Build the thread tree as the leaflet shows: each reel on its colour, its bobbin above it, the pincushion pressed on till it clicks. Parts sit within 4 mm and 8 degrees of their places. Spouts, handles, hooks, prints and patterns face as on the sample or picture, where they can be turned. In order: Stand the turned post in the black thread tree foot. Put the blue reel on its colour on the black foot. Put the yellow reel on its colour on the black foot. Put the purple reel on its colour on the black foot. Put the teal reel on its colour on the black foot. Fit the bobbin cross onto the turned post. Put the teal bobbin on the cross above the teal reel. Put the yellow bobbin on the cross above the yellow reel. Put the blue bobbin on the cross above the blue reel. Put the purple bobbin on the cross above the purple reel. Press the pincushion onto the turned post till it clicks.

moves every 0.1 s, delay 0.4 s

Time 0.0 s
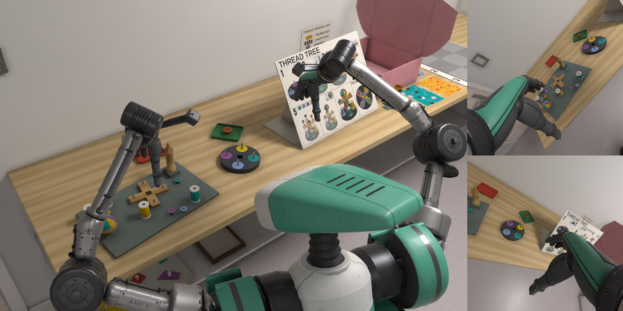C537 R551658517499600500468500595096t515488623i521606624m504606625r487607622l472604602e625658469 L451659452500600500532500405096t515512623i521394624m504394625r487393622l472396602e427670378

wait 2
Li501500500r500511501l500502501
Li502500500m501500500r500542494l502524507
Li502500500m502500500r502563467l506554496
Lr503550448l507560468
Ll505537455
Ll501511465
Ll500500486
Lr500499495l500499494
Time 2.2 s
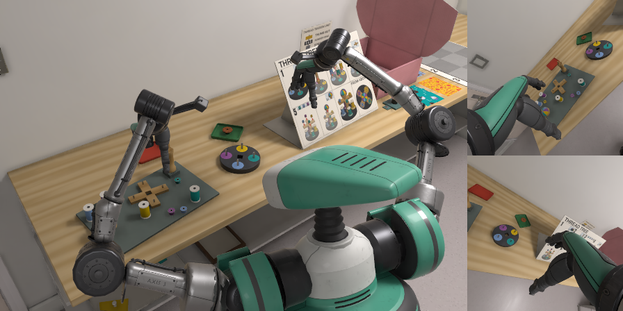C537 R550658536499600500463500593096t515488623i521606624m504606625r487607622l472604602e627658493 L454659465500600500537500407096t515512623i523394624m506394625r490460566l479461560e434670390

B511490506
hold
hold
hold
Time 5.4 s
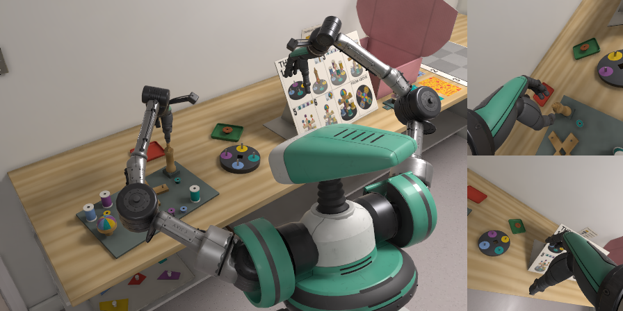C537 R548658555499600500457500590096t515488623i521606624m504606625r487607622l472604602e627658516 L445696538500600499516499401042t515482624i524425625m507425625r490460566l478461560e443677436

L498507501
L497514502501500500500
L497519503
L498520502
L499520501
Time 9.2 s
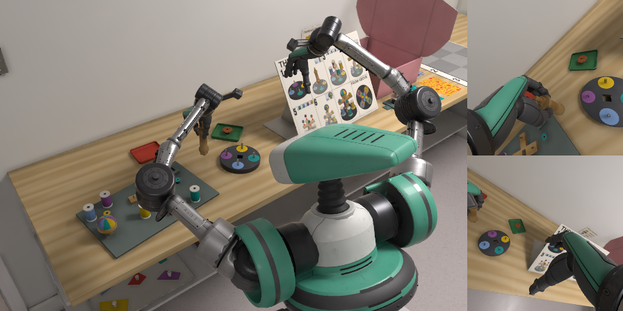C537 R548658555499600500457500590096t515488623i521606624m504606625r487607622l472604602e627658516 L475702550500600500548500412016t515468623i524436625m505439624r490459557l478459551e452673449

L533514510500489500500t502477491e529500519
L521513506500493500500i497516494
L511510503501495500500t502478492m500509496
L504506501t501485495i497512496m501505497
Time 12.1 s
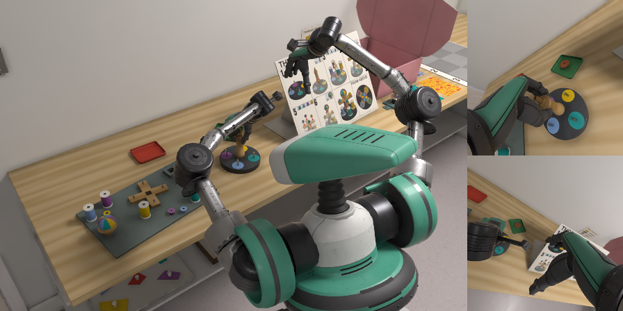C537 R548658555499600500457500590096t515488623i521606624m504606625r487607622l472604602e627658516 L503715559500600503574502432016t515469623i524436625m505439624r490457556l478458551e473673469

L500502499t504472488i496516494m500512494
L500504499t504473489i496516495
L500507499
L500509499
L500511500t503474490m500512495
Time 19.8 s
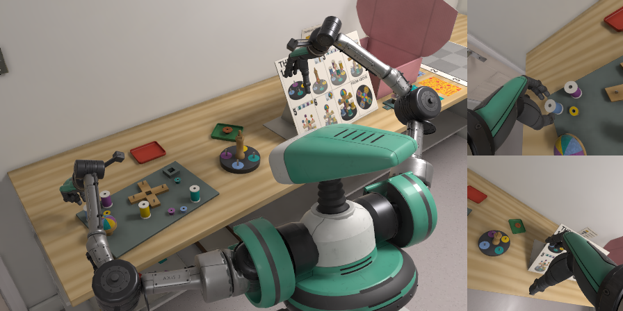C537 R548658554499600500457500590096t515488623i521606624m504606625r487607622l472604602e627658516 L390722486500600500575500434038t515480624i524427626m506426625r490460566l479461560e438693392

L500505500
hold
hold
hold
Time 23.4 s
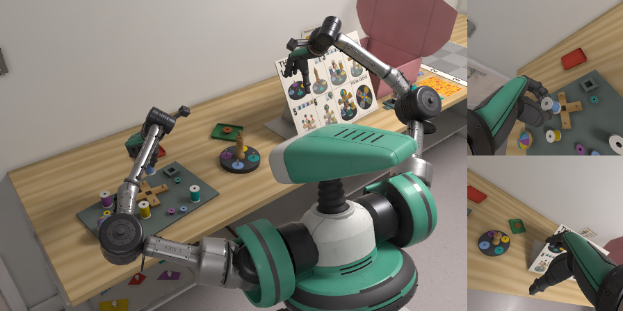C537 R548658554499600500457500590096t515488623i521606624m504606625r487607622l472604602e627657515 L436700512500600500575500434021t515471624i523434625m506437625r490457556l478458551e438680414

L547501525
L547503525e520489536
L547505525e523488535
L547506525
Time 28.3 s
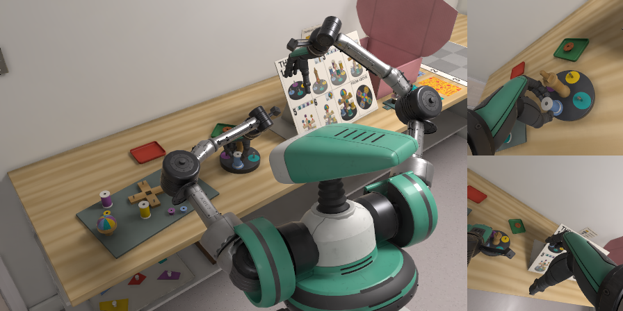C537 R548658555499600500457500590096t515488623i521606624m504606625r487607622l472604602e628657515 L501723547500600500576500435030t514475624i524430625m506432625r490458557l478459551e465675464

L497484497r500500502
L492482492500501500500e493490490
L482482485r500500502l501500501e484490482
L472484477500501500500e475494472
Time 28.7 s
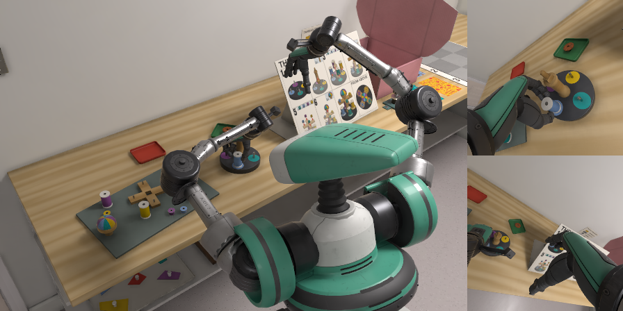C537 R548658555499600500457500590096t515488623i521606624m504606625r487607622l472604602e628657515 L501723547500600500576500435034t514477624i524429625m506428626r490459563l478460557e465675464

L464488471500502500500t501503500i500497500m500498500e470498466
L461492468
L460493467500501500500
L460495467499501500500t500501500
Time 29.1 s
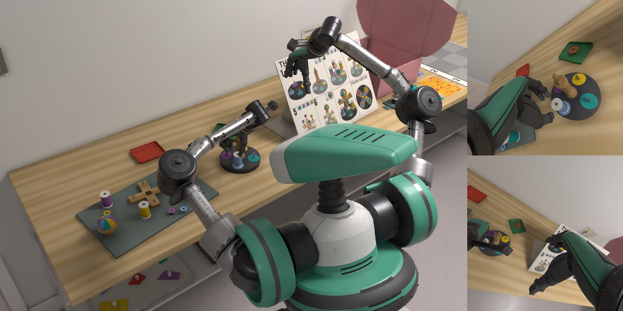C537 R548658555499600500457500590096t515488623i521606624m504606625r487607622l472604602e628657515 L497716543500600501575501434034t514477624i524429625m506428626r490459565l478461559e462672460

L460497467499502500500e477507456
L459499467
L459500467500501500500
L460501467499501500500
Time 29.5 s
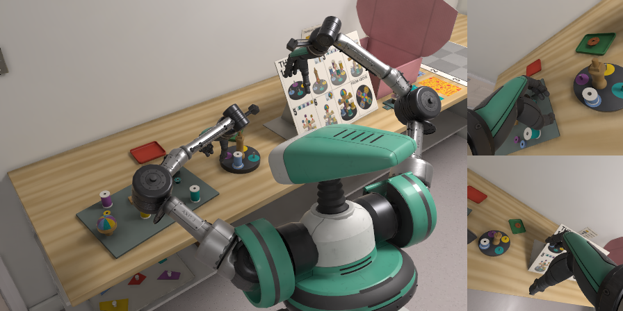C537 R548658555499600500457500590096t515488623i521606624m504606625r487607622l472604602e627658515 L481712530500600501574501433039t515480624i524426625m506427626r490459566l479461559e449673444

L460502468499502500500
L459503468
L460505467500501500500
L460507467500501500500
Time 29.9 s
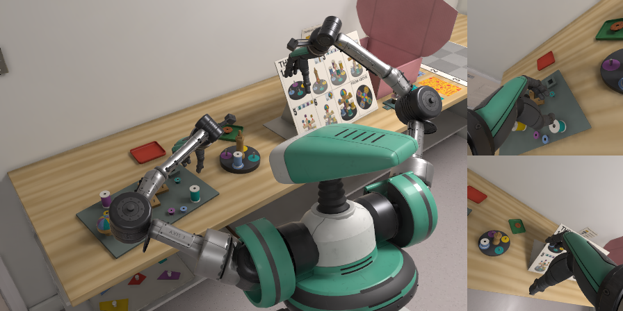C537 R548658554499600500457500590096t515488623i521606624m504606625r487607622l472604602e628657515 L464711516500600501572500431039t515480624i524426625m506427626r490459566l479461559e440677424

L463510470499501500500
L468512474499501500500
L476512480
L485512487500501500500
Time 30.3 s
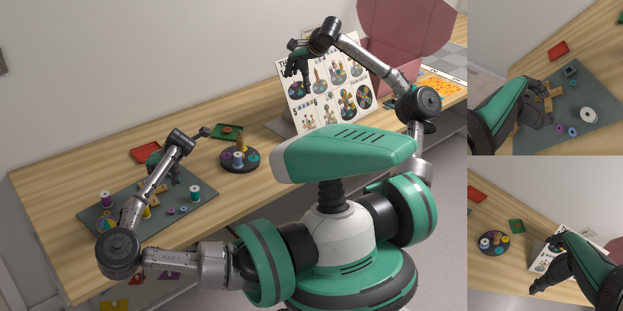C537 R548658555499600500457500590096t515488623i521606624m504606625r487607622l472604602e628657515 L446712502501600501571500429039t515480624i524426625m506427626r490459566l479461559e436685405

L493509494
hold
hold
hold
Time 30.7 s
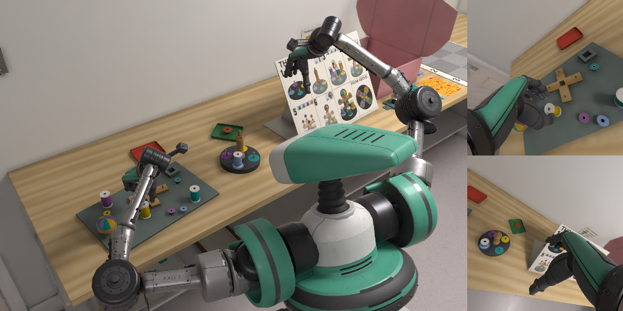C537 R548658554499600500457500590096t515488623i521606624m504606625r487607622l472604602e628657515 L432718490501600500570499428039t515480624i524426625m506427626r490459566l479461559e438692391

L500501500
L500503500500500501500
L500505500
L500505500
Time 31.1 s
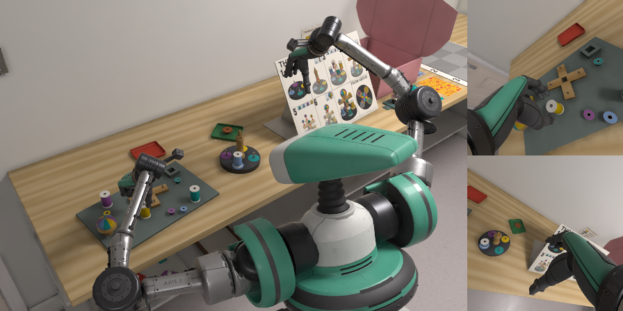C537 R548658555499600500457500590096t515488623i521606624m504606625r487607622l472604602e628657515 L431720489501600500569500428039t515480624i524426625m506427626r490459566l479461559e439693388

L500505499
L501505499
L501505500
L500505500
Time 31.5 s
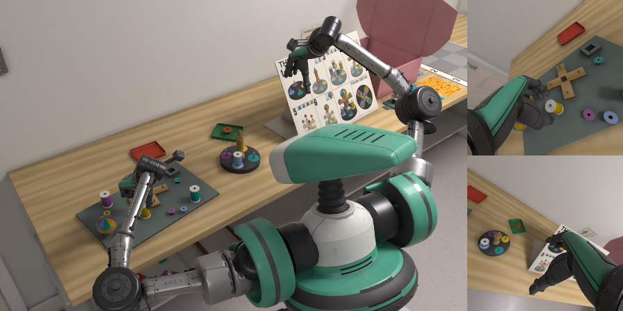C537 R548658555499600500457500590096t515488623i521606624m504606625r487607622l472604602e628657515 L430722489500600500569500428039t515480624i524426625m506427626r490459566l479461559e439693388

L500505500
L500505500
L500503500
hold
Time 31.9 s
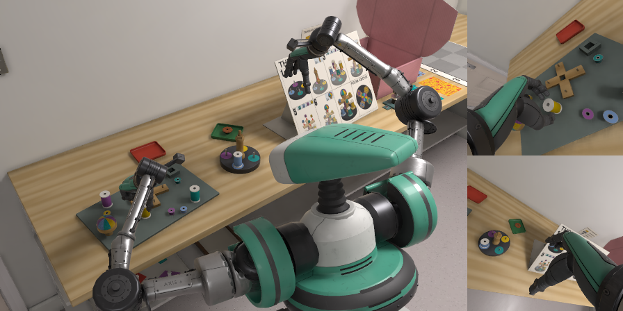C537 R548658554499600500457500590096t515488623i521606624m504606625r487607622l472604602e628657515 L431724489500600500569500428039t515480624i524426625m506426626r490459566l479461559e439694387

hold
Lt500498500i500503500m500503500
Lt500492500i500509500m500506500
Lt500490500i500508500
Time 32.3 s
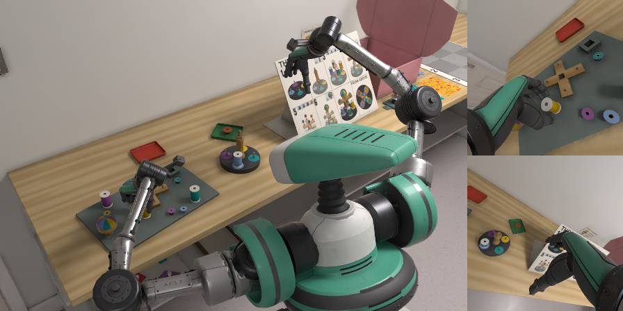C537 R548658555499600500457500590096t515488623i521606624m504606625r487607622l472604602e628657515 L430726489500600500569500428039t515480624i524426625m506426626r490459566l479461559e439694387

Lt500496500i500506500m500506500
Lt500501500i500501500m500503500
Lt501489497i499507498m500506498r500500498l500500499
Lt503475492i498513496m499510495r500500497l500500497
Lt504468487i497516494m499514493
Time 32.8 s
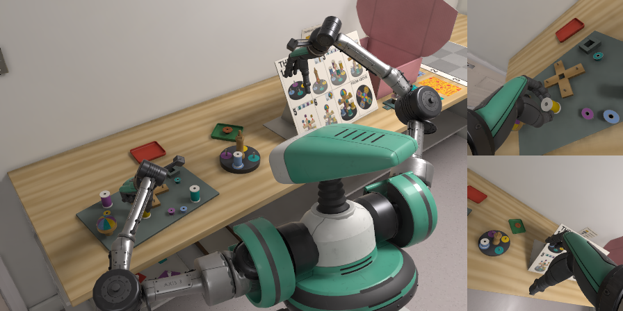C537 R548658555499600500457500590096t515488623i521606624m504606625r487607622l472604602e628657515 L430726489500600500569500428026t515473624i524433626m506432626r490459566l479461559e439694387

L501499500t503477492i498513496m500509496r500500497l501500498
L502492501t502482494i498511496m500507497r500500497l501499498
L504484504r500500497l501499498
L510475511t502484495i498511497m500506498r500500497l500500498
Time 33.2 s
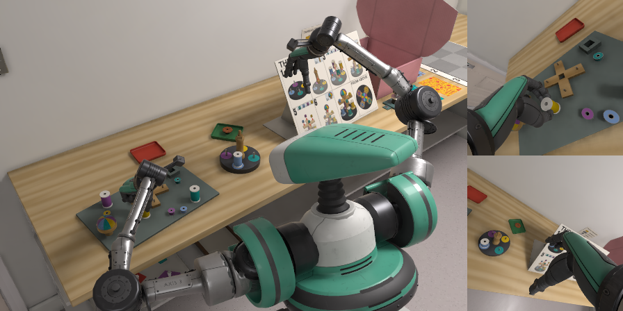C537 R548658555499600500457500590096t515488623i521606624m504606625r487607622l472604602e628657515 L430726489500600500569500428021t515471624i524434625m506436624r490459564l479460557e439694387

L517469519499501500500t502485496i498510498r500500497l500500498e494484527
Re499501501 L525467527l500500498e495477535
L530468532500501500500t502486496m500505498r500499497l500499498e498474540
L532473535t502486496i499509497
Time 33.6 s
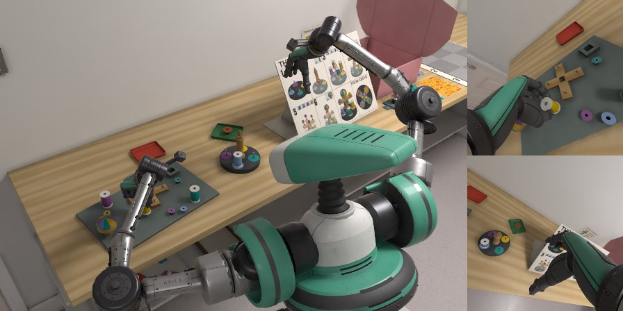C537 R548658554499600500457500590096t515488623i521606624m504606625r487607622l472604602e628657515 L432721490500600500569500428021t515471623i524434625m506436624r490459561l479460555e439693389

L534475537500501500500t502487496l500499499
L535478537r499499499
L535480537501501500500
L536482538501501500500t502484495i499510497m500506498r499499499e515480543
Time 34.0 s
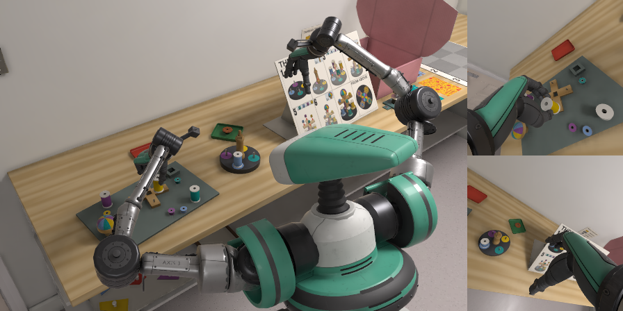C537 R548658555499600500457500590096t515488623i521606624m504606625r487607622l472604602e627658516 L443708502500600499568499427022t515472624i523434626m506436625r490459557l479459552e437685403

L536484539t503482495r500499499e520479544
L536486539500501500500t503481494i498512496m500508497e523482543
L537489539500502500500t503478493i498514496m499509497e526486542
L537491540t503476492i497515496m499510496e529488541
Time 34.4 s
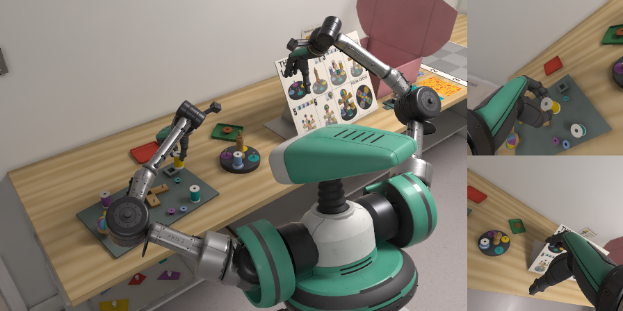C537 R548658554499600500457500590096t515488623i521606624m504606625r487607622l472604602e627658516 L457699519500600499567500426022t515472624i524435625m506436624r490458556l478458551e440676423

L537493540501501500500t504473490i497516495m499511495e532490539
L537496540t504474491i497515495m500510496
L537501540501501500500t504477492i498514495m500509496
L537506540t504479493m500508497
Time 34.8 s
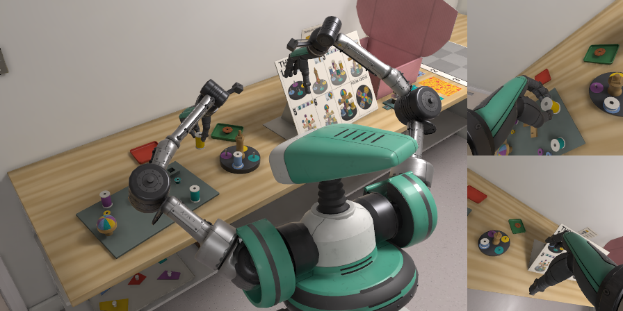C537 R548658555499600500457500590096t515488623i521606624m504606625r487607622l472604602e627658516 L473693536500600499566499425021t515471624i525435625m506436625r490457556l478458551e450668442

L536513539501501500500t504480494i498512496m500507497
L533522535501502500500t503482495m500506498e537508528
L528531531i498511497
L520537522t503483495
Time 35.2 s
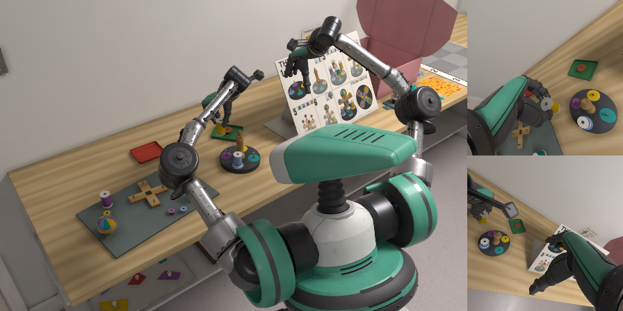C537 R548658555499600500457500590096t515488623i521606624m504606625r487607622l472604602e627658516 L489692553500600499565499424021t514471624i524435625m506436624r490457556l478458551e465665459

L512539514501501500500
L505531507t502487496i499510497m500504498
L502520503t502489497i499509497m500503499
L501510501
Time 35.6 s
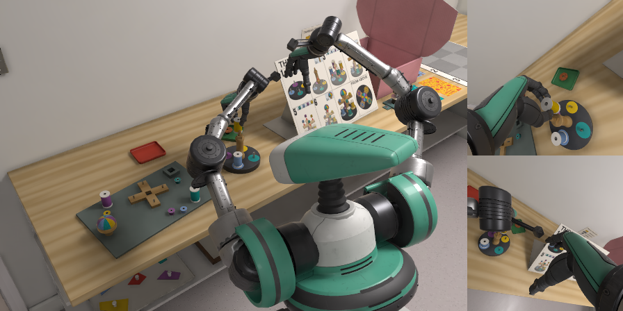C537 R548658555499600500457500590096t515488623i521606624m504606625r487607622l472604602e627657516 L503703568500600499564499423021t515472624i524435625m506436625r490457556l478458551e481669471

Lt502487497m500504499
Lt502485496i498510497
Lm500505498
hold
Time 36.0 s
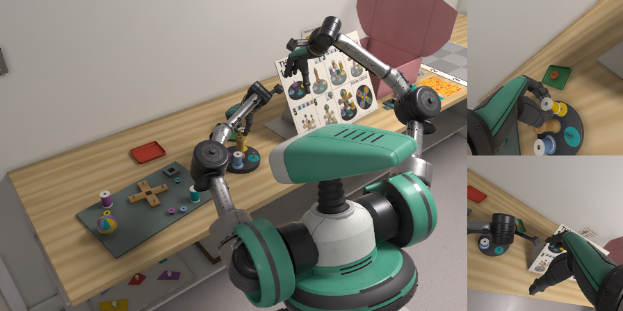C537 R548658555499600500457500590096t515488623i521606624m504606625r487607622l472604602e627658516 L505715571500600500563500422022t515472624i524435625m506436625r490457556l478458551e483675475

L500500499501500500500
hold
L499501499501500500500
L499502500501500499500
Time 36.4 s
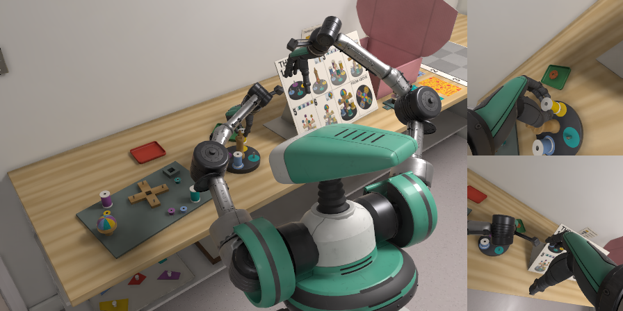C537 R548658555499600500457500590096t515488623i521606624m504606625r487607622l472604602e627658516 L505715571500600500563500422022t515472624i524435625m506436625r490457556l478458551e483676475

L500504500
L500505499
L500505499
L500505500
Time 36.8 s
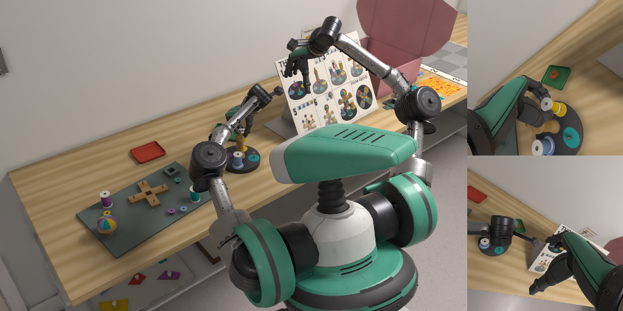C537 R548658555499600500457500590096t515488623i521606624m504606625r487607622l472604602e627658516 L505715571500600501563501422022t515472624i524435625m506436625r490457556l478458551e482676474

L500505500
L500505500
L500505500
L500505499e499498499
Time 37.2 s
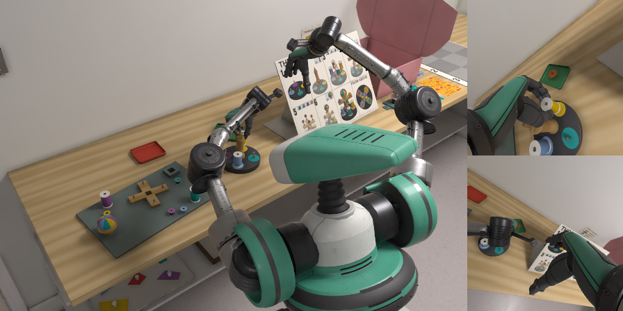C537 R548658555499600500457500590096t515488623i521606624m504606625r487607622l472604602e627658516 L505718571501600501563501422022t515472624i524435625m506436625r490457556l478458551e481677474

L500505499
L500504500
L500504500
L501504499
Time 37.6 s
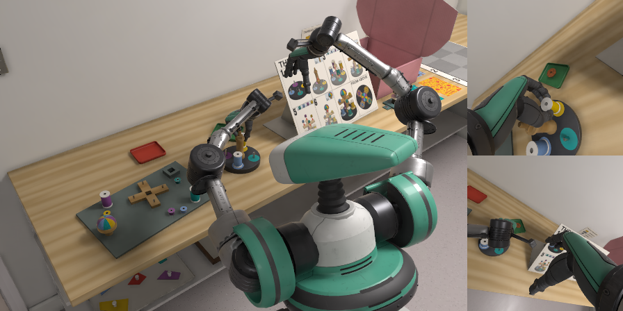C537 R548658555499600500457500590096t515488623i521606624m504606625r487607622l472604602e627658516 L505720571501600501563500422022t515472624i524435625m506436625r490457556l478458551e481678474

hold
Lm500504499
L500499500
hold
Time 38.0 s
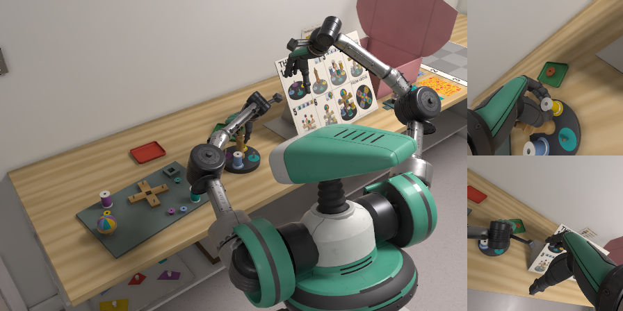C537 R548658555499600500457500590096t515488623i521606624m504606625r487607622l472604602e627658516 L505722571501600501563501422022t515472624i524435625m506436625r490457556l478458551e480678474

Lt501488497i499508498m500503499
Lt500496499i500503499m500501499
Lt500501500i500499500m500499500
Li500499500m500499500
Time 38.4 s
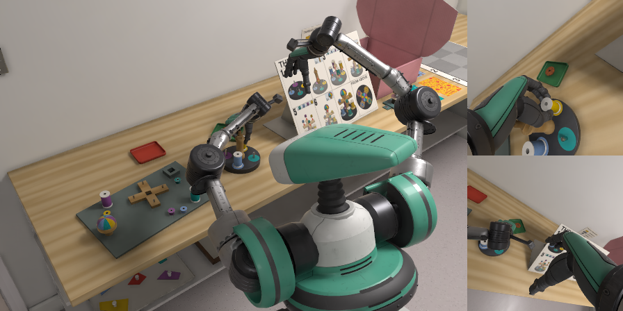C537 R548658555499600500457500590096t515488623i521606624m504606625r487607622l472604602e627658516 L505723571501600501563501422022t515472624i524435625m506436625r490457556l478458551e480678474

Lt501502500i500498500m500498500
Lt501502500i500498500m500497500
Lt500504500i500496500m500496500
Lt500503500m500496500r500501502l500501502
Lm500497500r500501504l501503503
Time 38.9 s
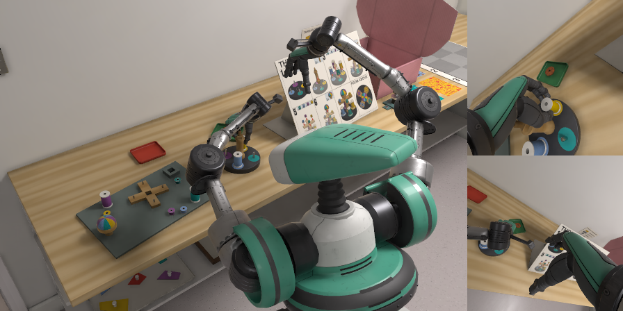C537 R548658555499600500457500590096t515488623i521606624m504606625r487607622l472604602e627658516 L505723571501600501563501422025t514474624i524433625m506435625r490457556l478458551e480678474

Lr500503505l500502505
L500499500m500499500r500501506l500501503
L500493500l500500502
L500485499r500499503l501500502
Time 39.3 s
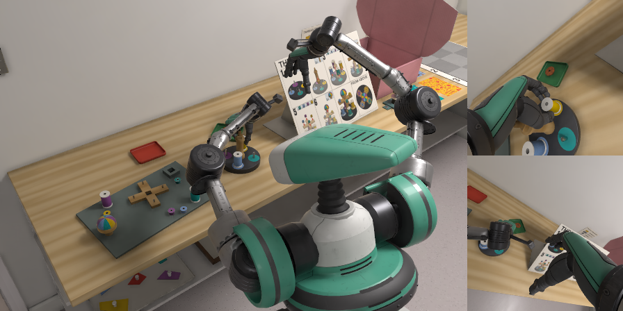C537 R548658555499600500457500590096t515488623i521606624m504606625r487607622l472604602e627658516 L505723571501600501563501422032t515477624i524429625m506431625r490458556l478459552e480678474

L498476498501501500500r500500502
L496469496500503500500r500500502l500500502
L491460494500506500500l500500502
L485454490500508501500e489481488
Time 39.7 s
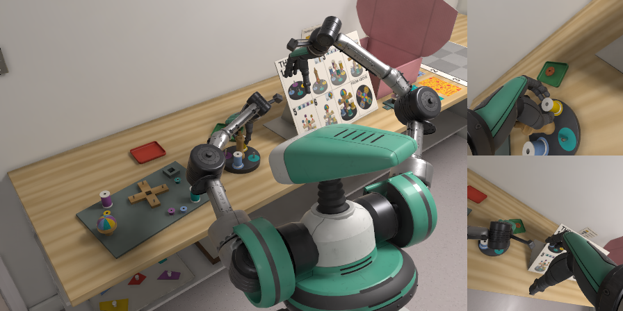C537 R548658555499600500457500590096t515488623i521606624m504606625r487607622l472604602e627658516 L505722571501600501563501422034t515478624i524429625m506429625r490460563l478461556e480678474

L477455484500509501500e481482482
L469460479500509500500t500503500i500498500m500497500e474486479
L461472475499508499500e467493474
L457477473500508500500e464495469
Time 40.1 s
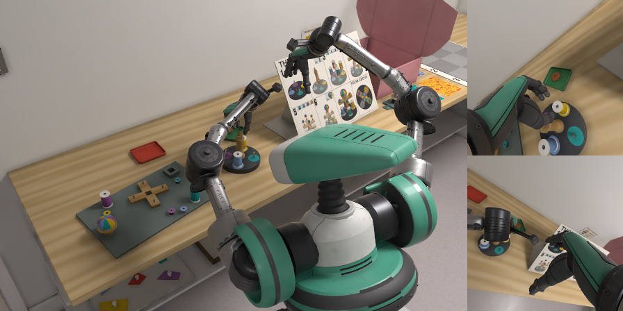C537 R548658555499600500457500590096t515488623i521606624m504606625r487607622l472604602e627658516 L503709570501600502559501419034t515478624i524429625m506429625r490459566l478461559e479673472

L455486470500509500500e463502468
L455492469499509500500e465507467
L453498470499508500500e468509467
L453501470499508500500
